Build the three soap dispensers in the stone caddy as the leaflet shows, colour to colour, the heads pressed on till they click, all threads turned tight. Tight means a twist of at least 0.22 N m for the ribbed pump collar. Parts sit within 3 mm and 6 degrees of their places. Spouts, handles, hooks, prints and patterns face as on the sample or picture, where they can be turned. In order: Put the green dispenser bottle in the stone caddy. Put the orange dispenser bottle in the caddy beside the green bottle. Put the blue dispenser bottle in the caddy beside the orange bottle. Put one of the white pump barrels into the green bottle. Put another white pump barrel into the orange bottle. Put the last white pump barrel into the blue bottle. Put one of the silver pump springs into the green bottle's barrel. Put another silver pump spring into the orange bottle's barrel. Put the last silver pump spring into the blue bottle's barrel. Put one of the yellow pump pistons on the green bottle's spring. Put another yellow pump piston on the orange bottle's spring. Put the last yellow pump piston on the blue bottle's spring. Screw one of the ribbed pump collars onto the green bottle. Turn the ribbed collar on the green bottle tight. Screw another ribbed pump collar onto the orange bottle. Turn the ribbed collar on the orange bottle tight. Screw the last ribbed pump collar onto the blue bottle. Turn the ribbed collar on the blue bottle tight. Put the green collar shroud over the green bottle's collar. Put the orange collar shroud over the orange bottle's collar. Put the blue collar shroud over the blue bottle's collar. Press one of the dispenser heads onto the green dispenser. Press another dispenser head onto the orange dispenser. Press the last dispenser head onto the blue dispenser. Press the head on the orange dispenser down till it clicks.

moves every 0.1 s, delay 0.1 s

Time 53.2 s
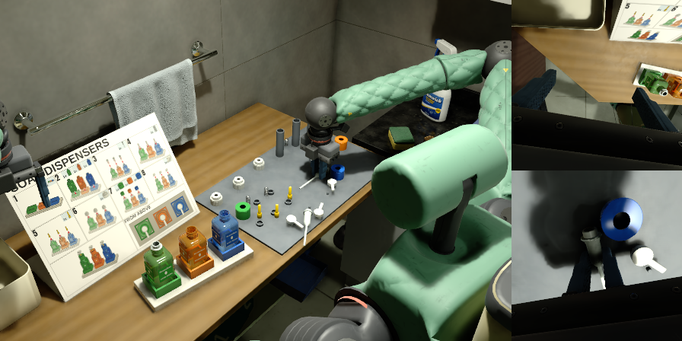C536 R545735565504600503568500427017e665649575 L385662437500600500580500561110e406662326

hold
hold
R501496499
R501491499
R495486497
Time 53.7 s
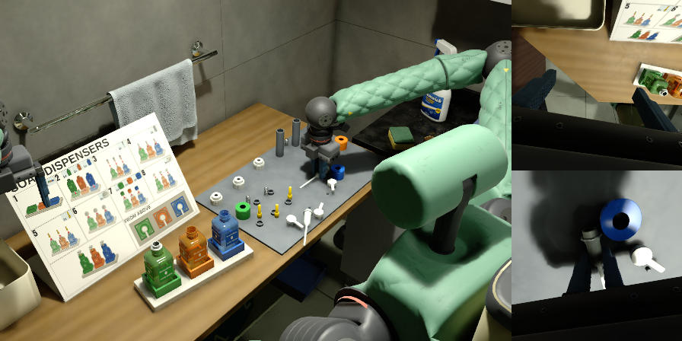C536 R545733565504600503568500427017e665649575 L385662437500600500580500560110e406662326

R485483492
R478490489501500500500
R478504489e466492506
R485513492
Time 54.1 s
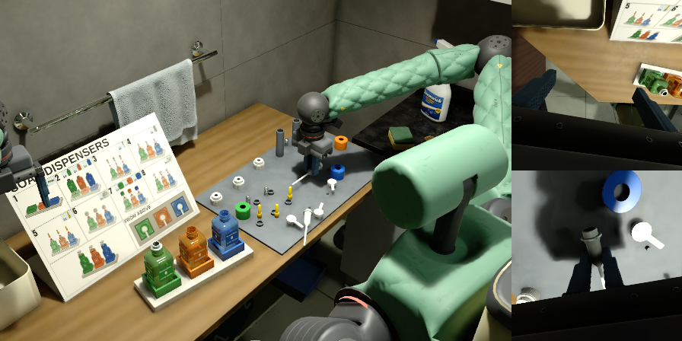C536 R536730561504600504568500427017e656645576 L385662437500600500580500561110e406662326

R494512497500501500500
R500507499
R501502500
hold
